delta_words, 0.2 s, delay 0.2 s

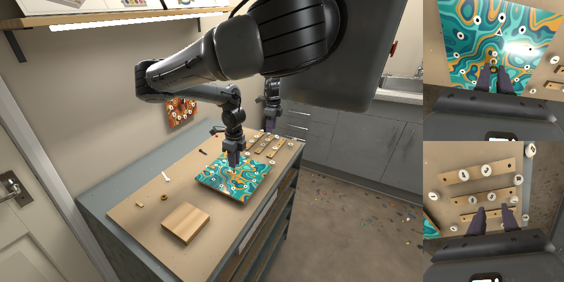R 271 529 960, 0 100 0, 60 0 80, 36. L 58 536 695, 0 100 0, 61 0 80, 19. Base. Camera 633, -4 52 85, 100 7 0

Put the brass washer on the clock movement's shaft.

L left 1 down 2 tipaway 0 close 19 B500500500
